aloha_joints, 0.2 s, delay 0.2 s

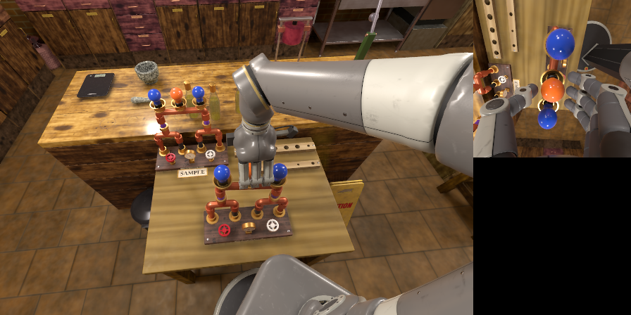R joints 29 12 90 118 -34 74 -173, 295 332 403, 0 0 -100, -77 -64 0, 54, tips 0 -39 176, 30 37 178, 0 38 178, -30 37 178. Torso joints 844. Base. Head 32 55. Camera 0 195 922, 48 30 -82, 53 -85 0
[0.505, 0.203, 1.576, 2.065, -0.585, 1.284, -3.013, 0.35, 0.000, -0.039, 0.176, 0.030, 0.037, 0.178, 0.000, 0.038, 0.178, -0.030, 0.037, 0.178, 0.844, 0.000, 0.000, 0.000, 0.563, 0.965]

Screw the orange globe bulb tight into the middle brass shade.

[0.489, 0.266, 1.598, 2.068, -0.660, 1.297, -3.013, 0.35, 0.000, -0.040, 0.176, 0.030, 0.037, 0.178, 0.000, 0.038, 0.178, -0.030, 0.037, 0.178, 0.843, 0.000, 0.000, 0.000, 0.561, 0.965]
